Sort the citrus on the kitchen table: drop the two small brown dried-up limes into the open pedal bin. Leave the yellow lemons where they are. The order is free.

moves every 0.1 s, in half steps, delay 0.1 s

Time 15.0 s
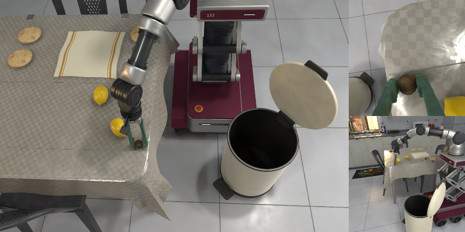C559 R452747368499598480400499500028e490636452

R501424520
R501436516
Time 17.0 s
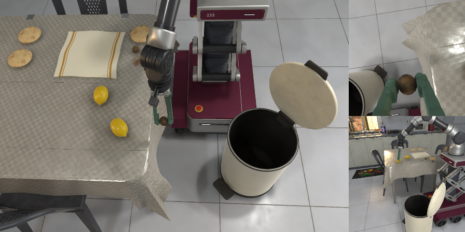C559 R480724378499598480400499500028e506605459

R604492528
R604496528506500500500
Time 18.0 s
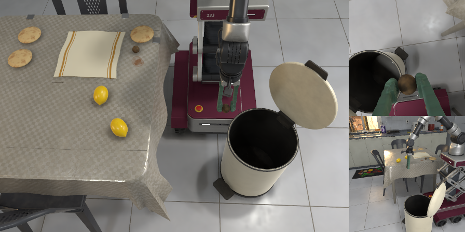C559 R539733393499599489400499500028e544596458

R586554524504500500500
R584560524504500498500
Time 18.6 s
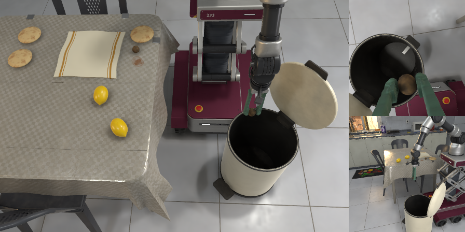C559 R563753400499600494400499500028e559607451

R559586518504500498500
R555588518
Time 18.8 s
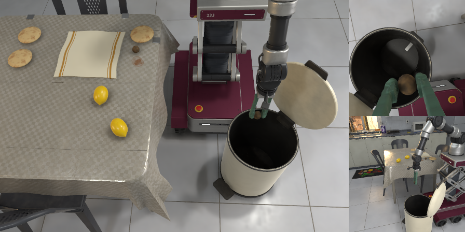C559 R571765402500600497400500500028e567619447

R549590514502500500500
R543594513502500500500
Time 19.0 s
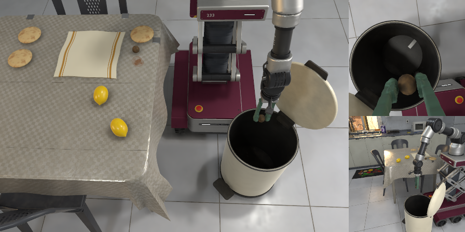C559 R576772403500600497400500500028e569623446

R537596511
R533598512500500498500
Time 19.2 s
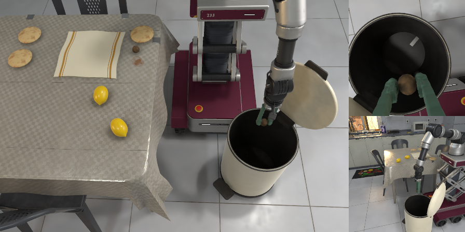C559 R581786404500600499400500500028e575638443

R527600510
R521598506500500500500
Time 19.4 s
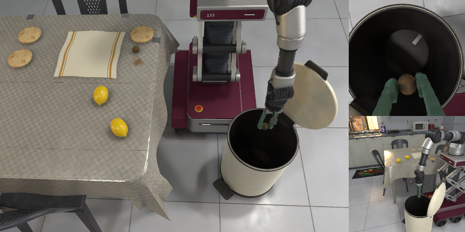C559 R584795405500600499400500500028e577643442

R514592505
R508582505
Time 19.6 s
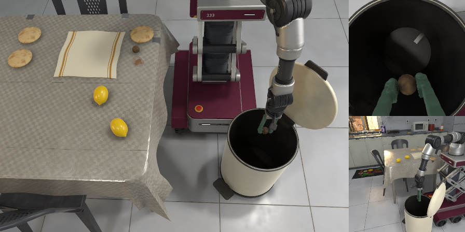C559 R586806405499600500400499500028e579654441

R504560504
R500538502
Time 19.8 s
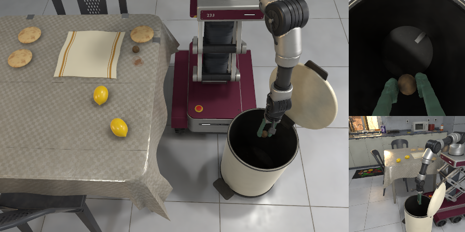C559 R587816406499600500400499500028e580667442

R500516502
hold
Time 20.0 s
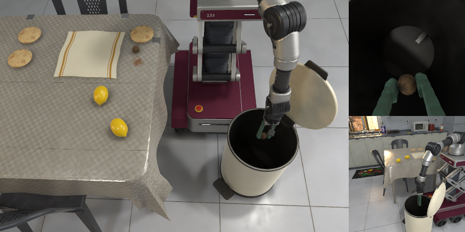C559 R587818406500600500400500500028e579670442

R498498504
hold
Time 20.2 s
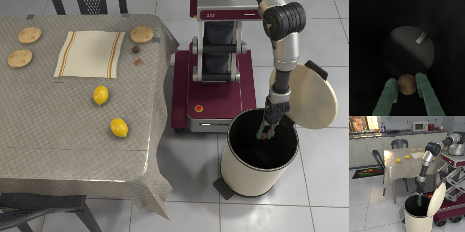C559 R587818406500600499400500500028e579669442

hold
hold
R500498502500500500534
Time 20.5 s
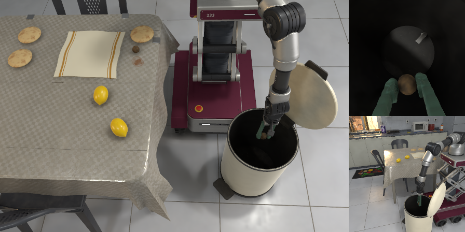C559 R587818406500600499400500500028e579669442

hold
hold
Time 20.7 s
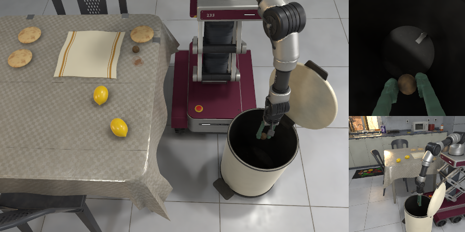C559 R587818406500600500400500500048e579670442

hold
hold
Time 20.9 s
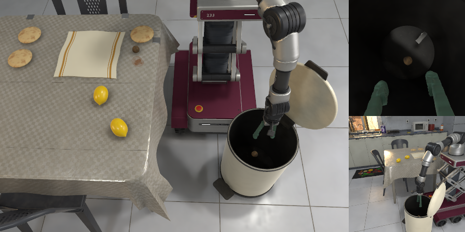C559 R587818406500600500400500500062e579670442

hold
hold
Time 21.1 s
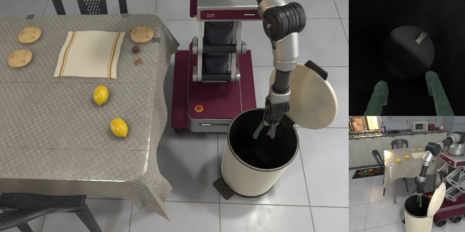C559 R587818406500600500400500500062e579670442

hold
hold
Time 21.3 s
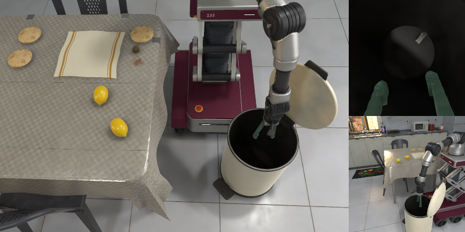C559 R587818406500600500400500500062e579670442

hold
hold
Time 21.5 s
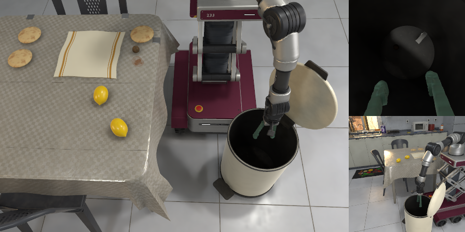C559 R587818406500600500400500500062e579670442

hold
hold
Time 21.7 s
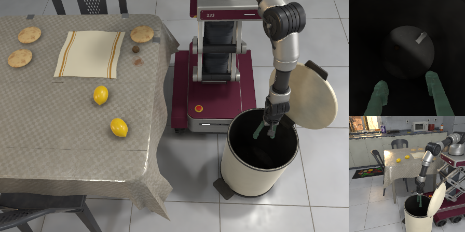C559 R587818406500600500400500500062e579670442

R498474502
R496448500
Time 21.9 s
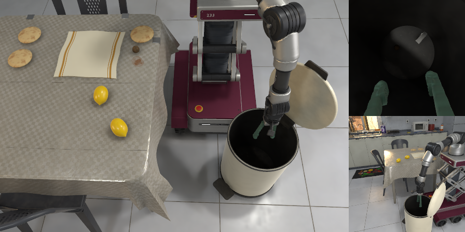C559 R587818406500600500400500500062e579670442

R494420498
R488402499
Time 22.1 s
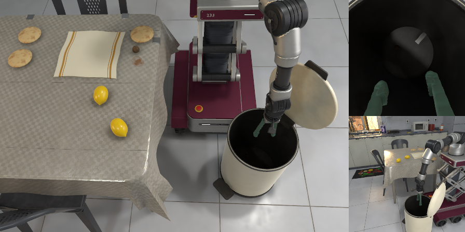C559 R586811406500600499400500500062e579664441

R484392501
R478392506
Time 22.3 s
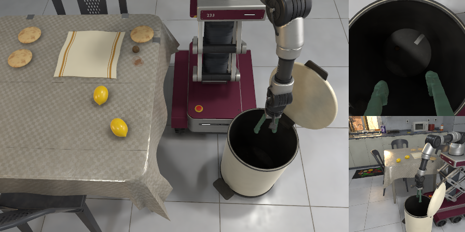C559 R584796405500600499400500500062e577648441

R474392506
R469394508
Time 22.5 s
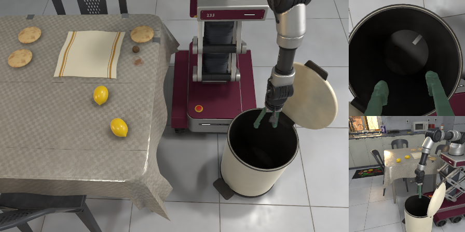C559 R582788406500600499400500500062e576642442

R461396513
R455402517
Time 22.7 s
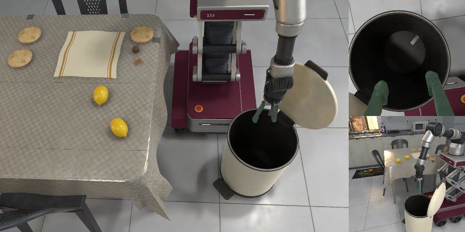C559 R577773407500600499400500500062e571625445

R447406518
R441408522
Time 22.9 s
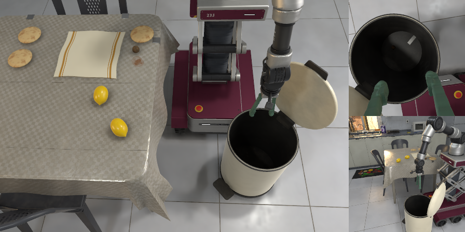C559 R572763408500600499400500500062e567615449

R436412527
R432416529
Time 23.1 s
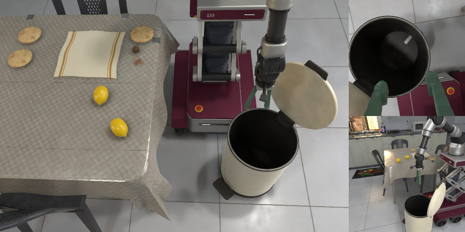C559 R566756410500600499400500500062e564611450

R428426533
R422432536e449460522
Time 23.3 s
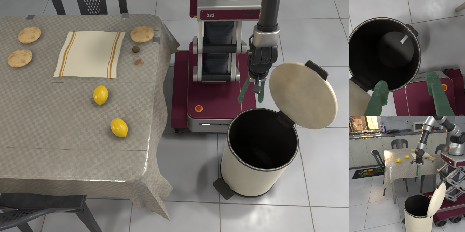C559 R559747413500600499400500500062e558602455

R417438540e447466522
R413444543
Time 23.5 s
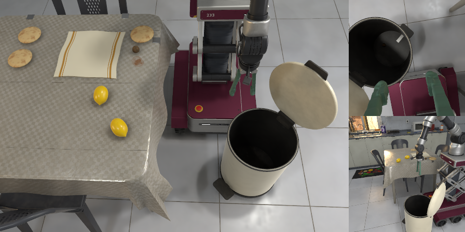C559 R548738418500600499400500500062e549592462

R411452545
R411456547
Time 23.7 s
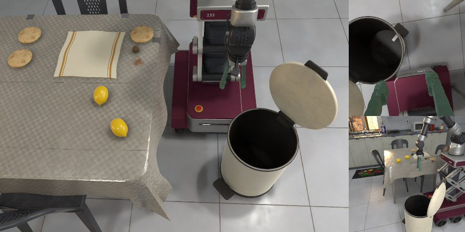C559 R540734422500600499400500500062e545589464

R409462549
R408468551
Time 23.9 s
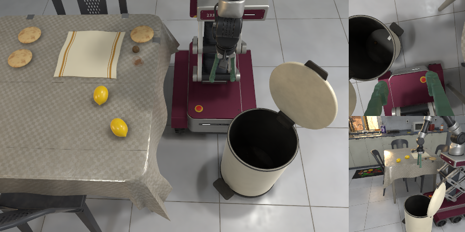C559 R530729427500600499400500500062e538584469

R406474553
R404478555
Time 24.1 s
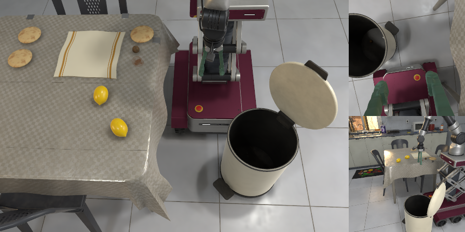C559 R520726432500600499400500500062e532581474

R406484557
R408488557
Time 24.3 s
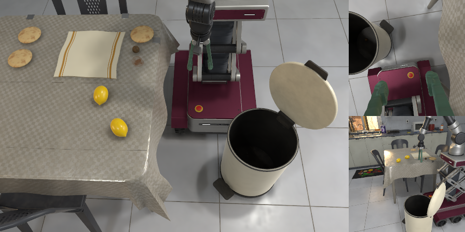C559 R507724440500600499400500500062e522578481

R406492559
R406494561
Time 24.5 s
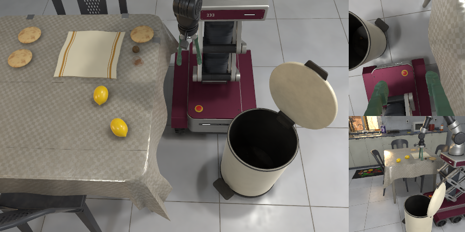C559 R499723444501600499400501500062e518578483

R406498561
R408502563
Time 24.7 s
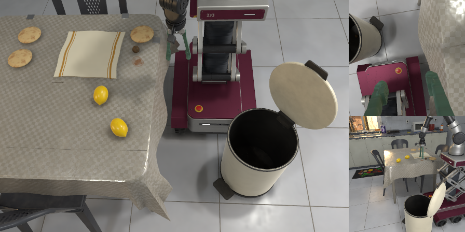C559 R486722452501600499400501500062e508577490

R411506565
R411510567
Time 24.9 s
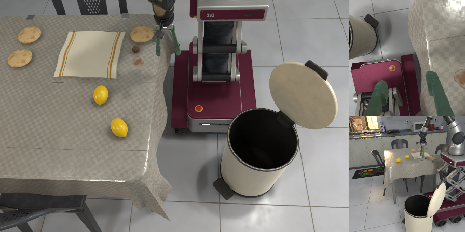C559 R477723459501600499400501500062e502578494

R413512567
R413514569
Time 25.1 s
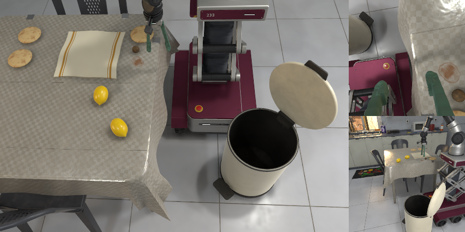C559 R467725466501600499400501500062e495580498

R413518569
R417520570502500502500
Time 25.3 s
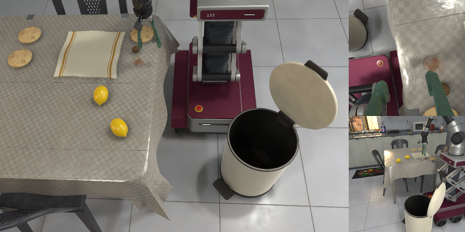C559 R457727473501600499400501500062e488582502

R425520566
R434520559500500502500
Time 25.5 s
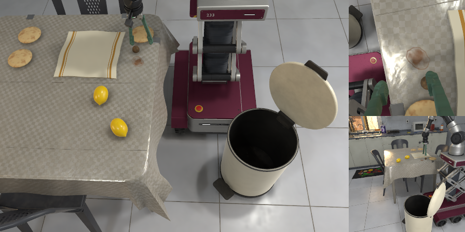C559 R449729480501600500400501500062e482585506

R451516548
R470510532
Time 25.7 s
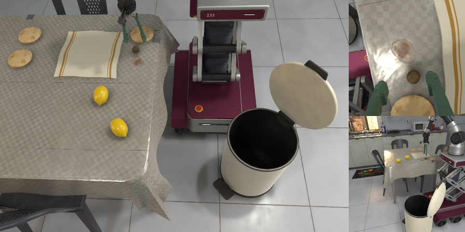C559 R444731485501600500400501500062e480586508

R487504517
hold
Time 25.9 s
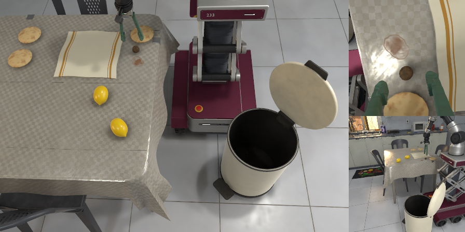C559 R441732488500600500400500500062e477588511

hold
hold
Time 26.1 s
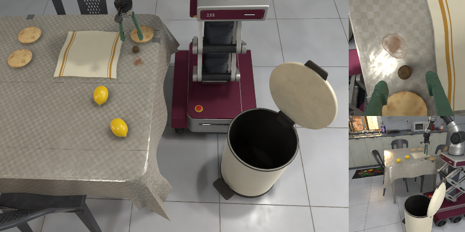C559 R441732488500600500400500500062e477588511

R502516502
R504534504
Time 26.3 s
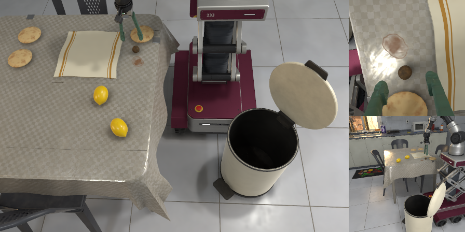C559 R442733488500600500400500500062e476588510

R504548504
R504554504
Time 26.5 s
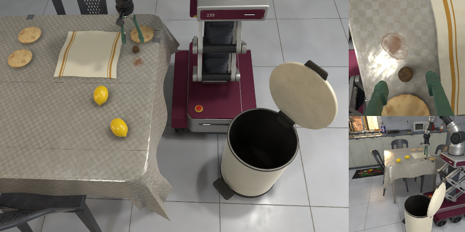C559 R442738488500600500400500500062e473592509

R504552504
R502544504
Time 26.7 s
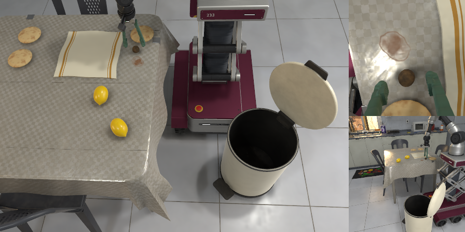C559 R442744488500600500400500500062e470596507

R500530504
R500520502
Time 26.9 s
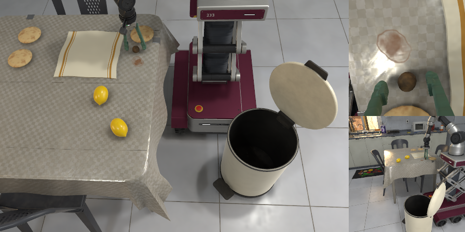C559 R443748488500600500400500500062e468599506

R500510502
hold
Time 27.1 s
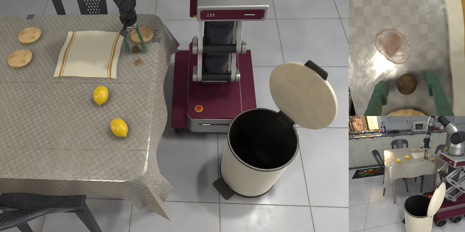C559 R443750488500600500400500500062e467600506

hold
R500498502500500500464
hold
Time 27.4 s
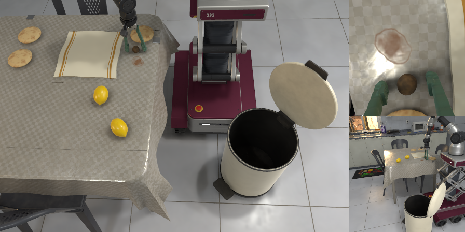C559 R443750488500600500400500500062e467600505

hold
hold
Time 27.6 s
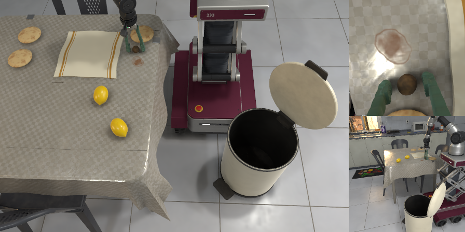C559 R443749488500600500400500500031e467600505

hold
hold
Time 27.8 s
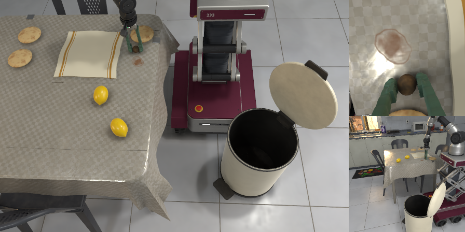C559 R443749488500600500400500500030e467600505

R500496502500500500494
R500478502
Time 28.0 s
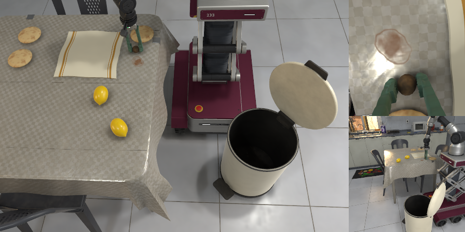C559 R443749488500600500400500500030e467600505

R500456504
R500434504
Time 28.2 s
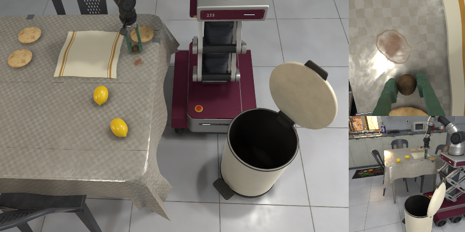C559 R443746488500600500400500500029e468598506

R500426504
R500438502
